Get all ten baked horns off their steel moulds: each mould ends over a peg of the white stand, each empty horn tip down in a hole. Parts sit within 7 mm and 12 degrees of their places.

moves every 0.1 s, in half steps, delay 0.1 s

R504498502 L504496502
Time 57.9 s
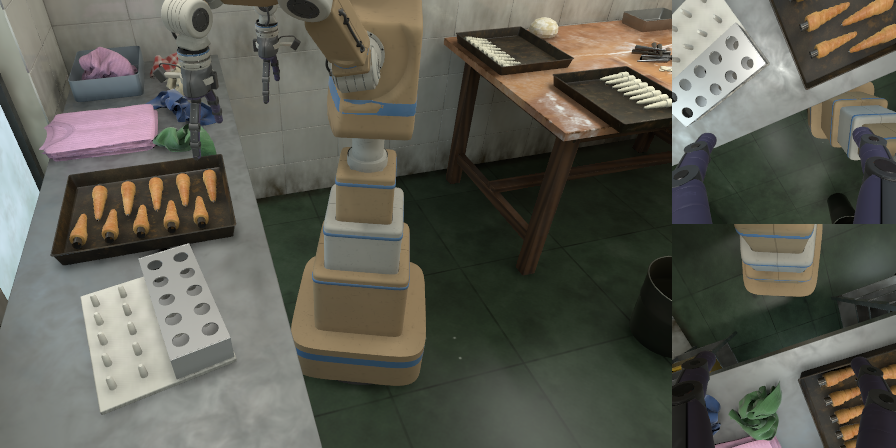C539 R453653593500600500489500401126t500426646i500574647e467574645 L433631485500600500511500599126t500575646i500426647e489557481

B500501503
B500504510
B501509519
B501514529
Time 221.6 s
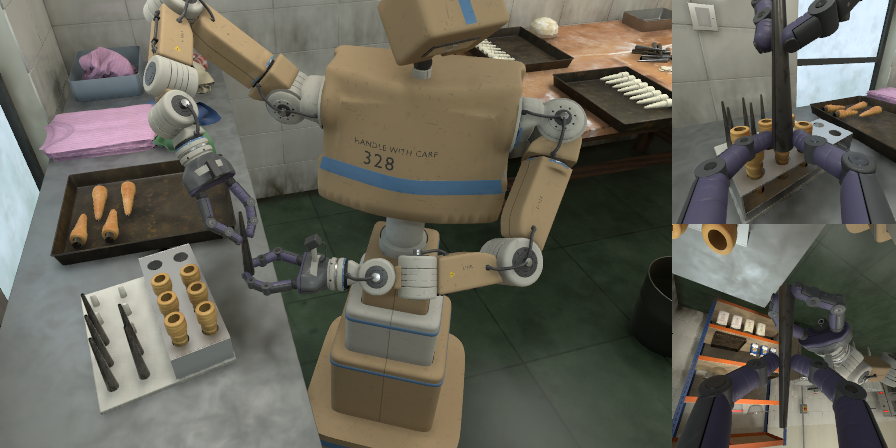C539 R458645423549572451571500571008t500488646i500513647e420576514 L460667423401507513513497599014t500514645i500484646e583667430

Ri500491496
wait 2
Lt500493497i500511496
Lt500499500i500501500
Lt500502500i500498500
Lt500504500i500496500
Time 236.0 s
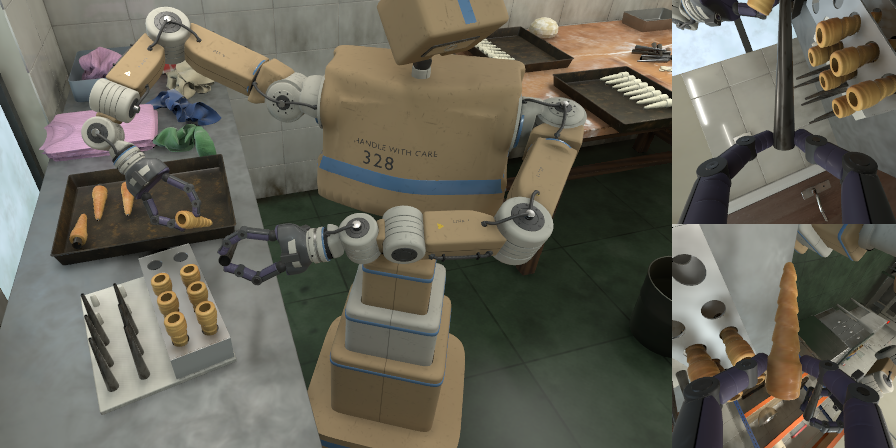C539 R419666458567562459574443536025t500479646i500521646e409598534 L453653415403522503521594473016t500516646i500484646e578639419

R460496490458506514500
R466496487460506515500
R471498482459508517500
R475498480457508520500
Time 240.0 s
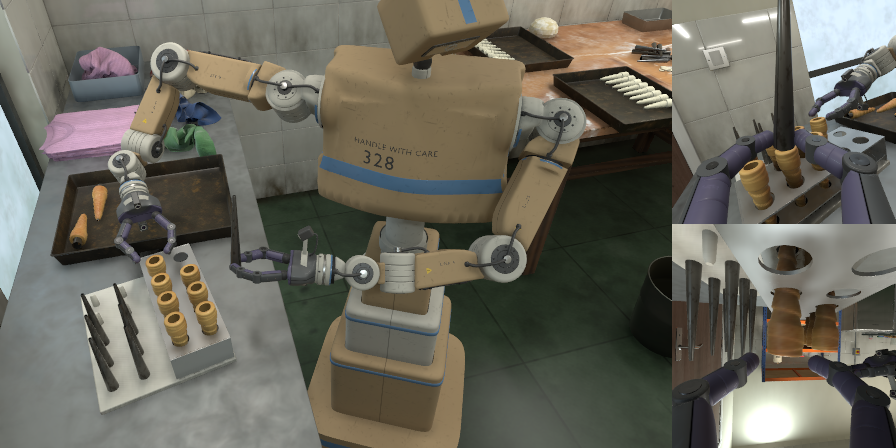C539 R403679448541532414590499543046t500468646i500531646e407617542 L453669428400491501499521598016t500516646i500484646e579671436

R515408510498500487500 L503508511527502505500
R513432509498500492500 L504504509519502503500e494504508
Rt500499500 Le496488491
R510482498498498499500t500505500i500494499 L502500501504500500500e497486489
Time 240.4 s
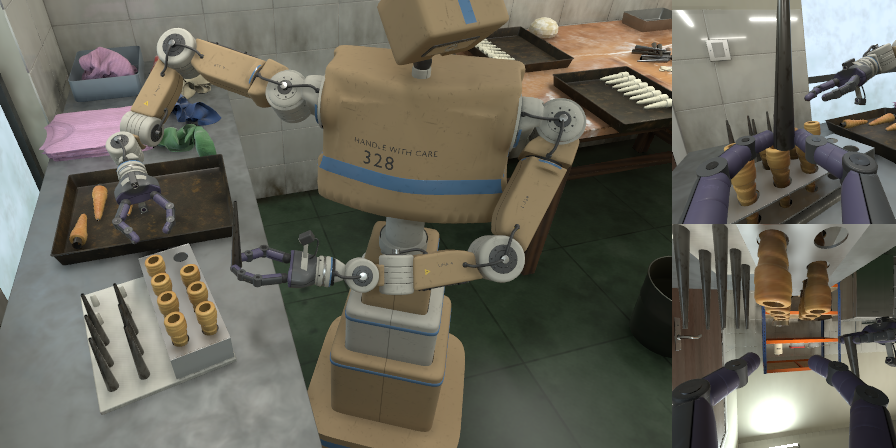C539 R405667449542528414590494542046t500469646i500531647e410612547 L453670430401489501500508600016t500516646i500484646e579672437

R532446495498494495500 L502504505516502504500e495500504
R560418494497490494500i500494500 L504506509522502505500
R587420490496484498500t500505500i500495500 L506502510518502505500
R601436481496480503500t500504500i500496500 L503500506510502503500
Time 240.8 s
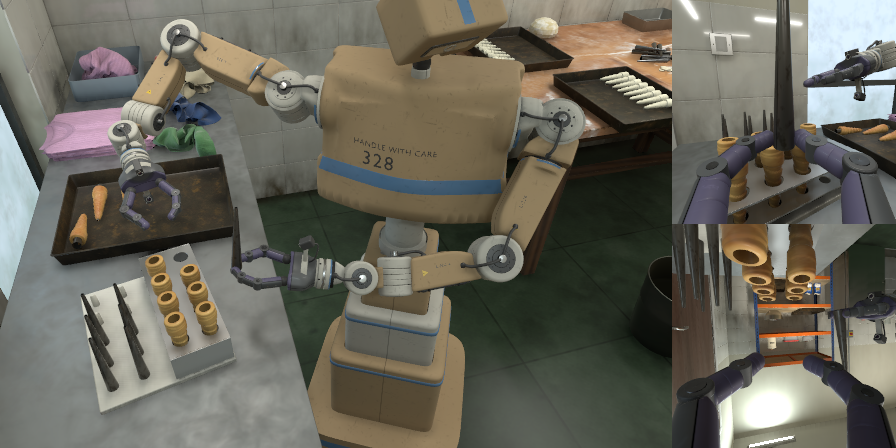C539 R417654447549526417587492548034t500474646i500525647e413606550 L453672431401486501501496600016t500516646i500484646e579673438

R609456474496478507500i500495499 Le494494499
R608474472497476510500i500499500
R594486469497474510500t500502499i500497499
R577492471497476505500t500501500i500500501
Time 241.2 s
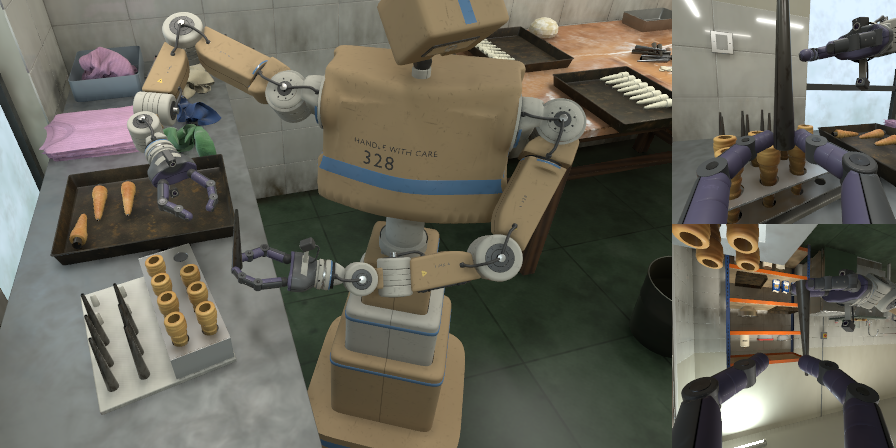C539 R439647441561528426577499563027t500478646i500521646e411605547 L453672431401486501502494600016t500516646i500484646e579673438

R541494483498488504500t500502499i500497499
R513496498t500500501i500501501 L504496502
R503496504500500500500i500501500
Rt500499501
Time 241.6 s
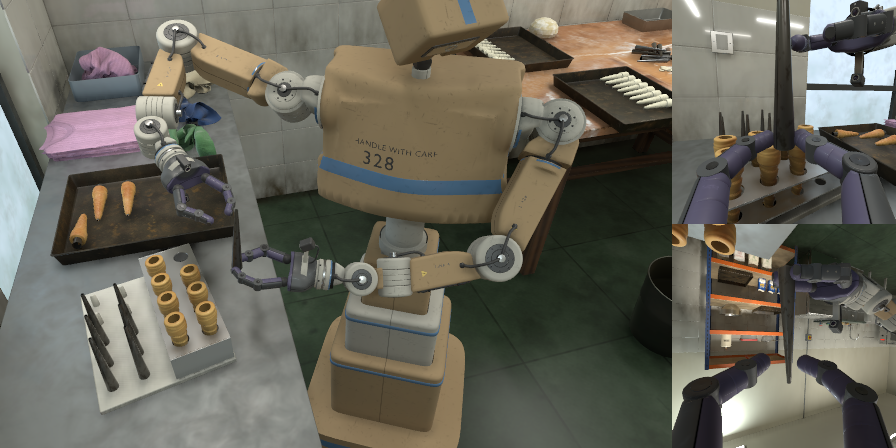C539 R444647439565528429574500567026t500478646i500521646e410606544 L453672431401486501502494600016t500516646i500484646e579673438

R502498501
R508500498499500502500
R525504486494498508500
R538506480490496510500
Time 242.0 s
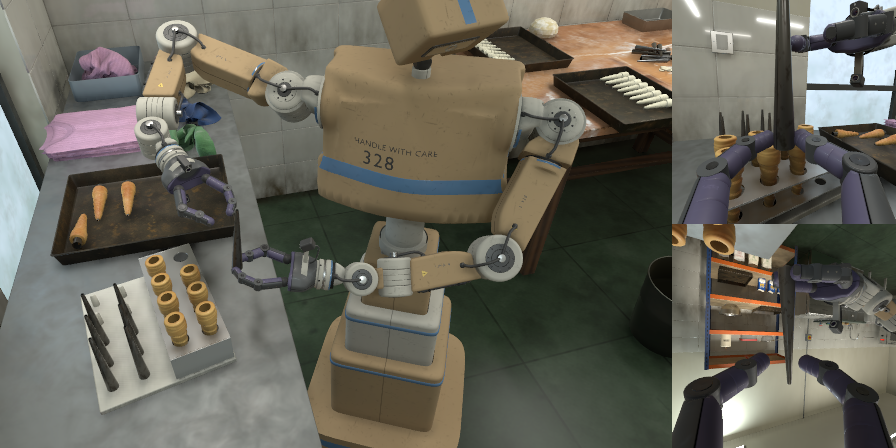C539 R446648437565528429573503568027t500478646i500522646e409608543 L453672431401486501502494600016t500516646i500484646e579673438

R535506478494496508500
R527506478
R524506481
R520504484
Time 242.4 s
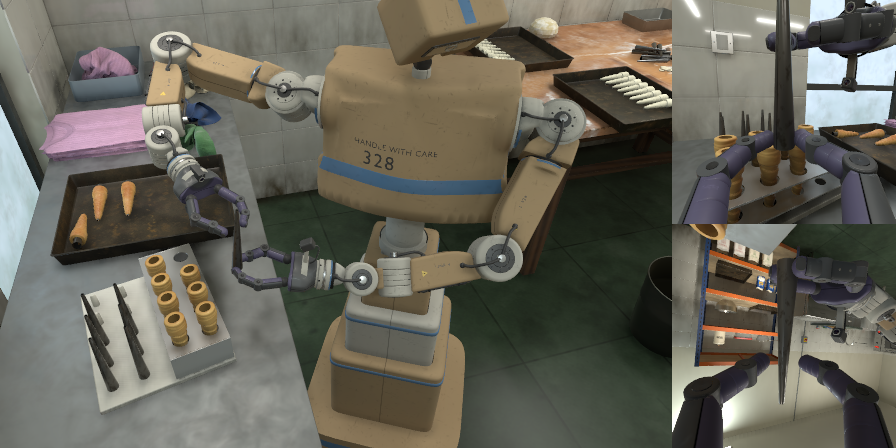C539 R452650432565528429572508569027t500478646i500522646e406612538 L453672431401486501502494600016t500516646i500484646e579673438

R512500490
hold
hold
Rt500505500i500495500
hold
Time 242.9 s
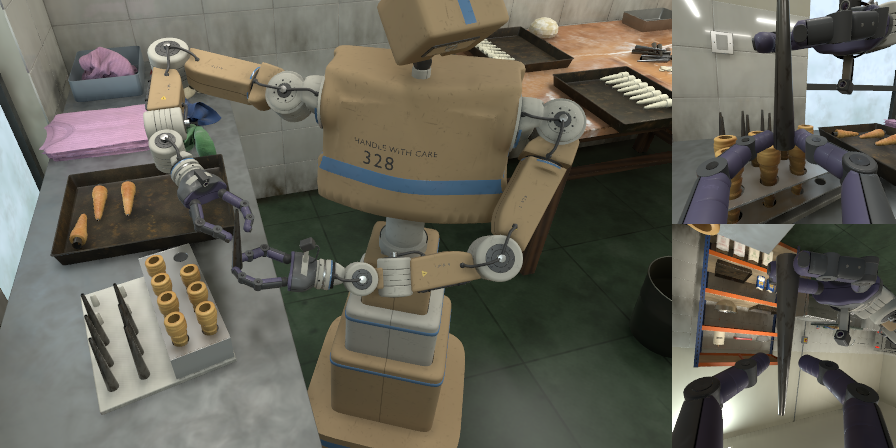C539 R453650431565528429572508569027t500478646i500522646e405614537 L453672431401486501502494600016t500516646i500484646e579673438

Rt500506500
R504498502t500506500i500495500
Rt500505500i500495500
Rt500505500
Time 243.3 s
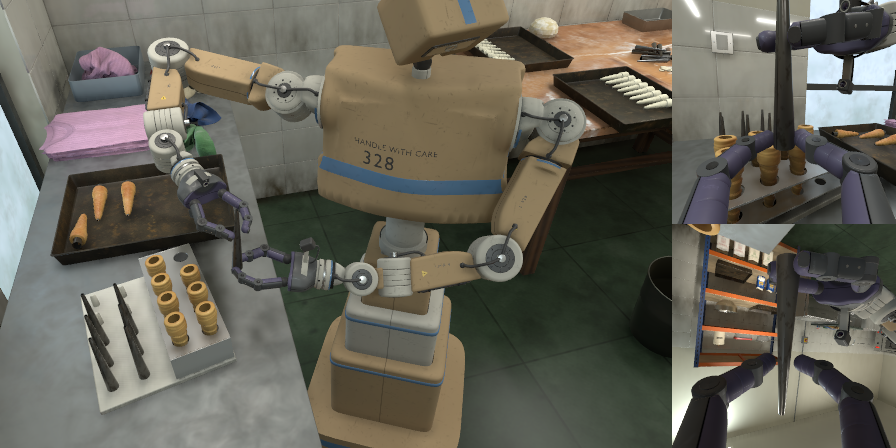C539 R453651431565528429572508569013t500486646i500516646e405614537 L453672431401486501502494600016t500516646i500484646e579673438

Rt500506500i500495500
Rt500501499i500499499
Rt500504498i500493497
Rt500505497i500490496
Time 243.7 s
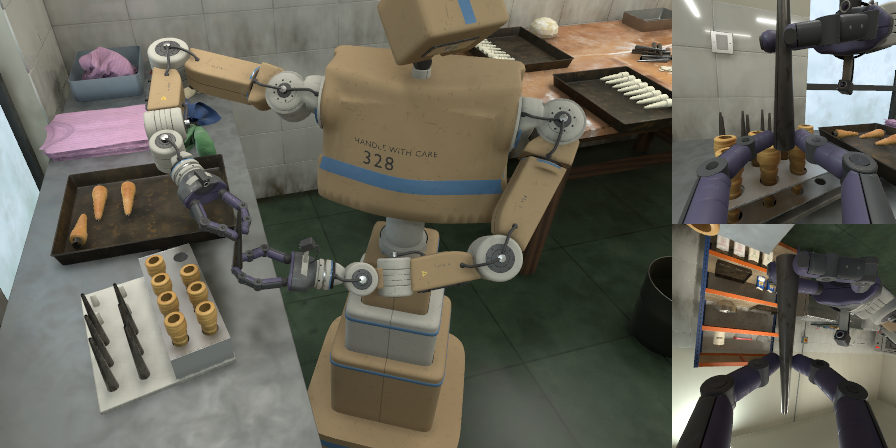C539 R453651431565528429572508569009t500489646i500514647e405614537 L453672431401486501502494600016t500516646i500484646e579673438

hold
Rt500506498
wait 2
Lt500495499i500506498
Lt500499500i500501500
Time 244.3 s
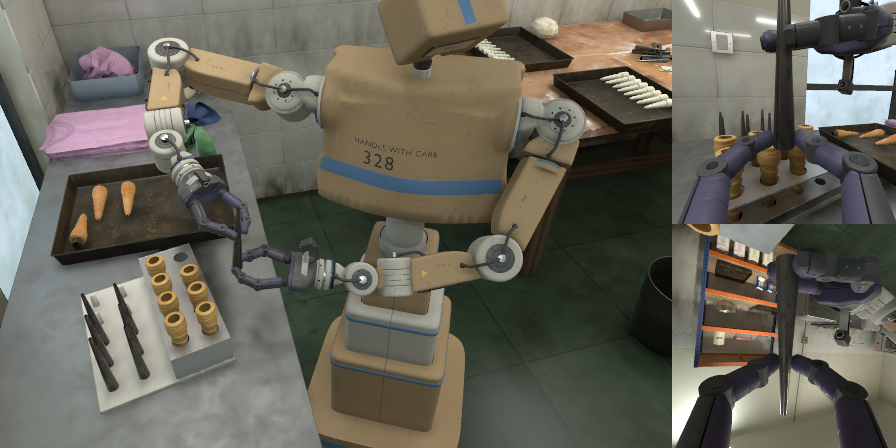C539 R453651431565528429572508569007t500489646i500513646e405614537 L453672431401486501502494600016t500516646i500484646e579673438

Lt500502500i500499500
Lt500504500i500497500
Lt500506500i500494500
Lt500509500i500490500
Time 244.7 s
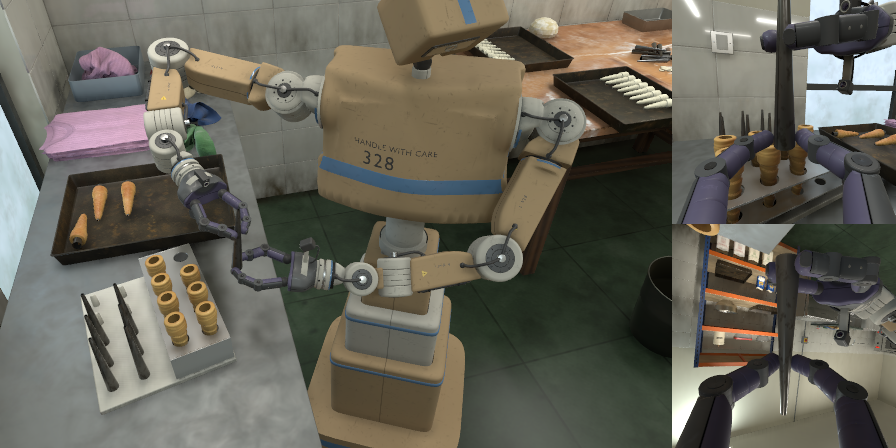C539 R453651431565528429572508569007t500489646i500513646e405614537 L453672431401486501502494600023t500521646i500481647e579673438

Li500492500
Lt500504500
hold
hold
R489494503497504501500
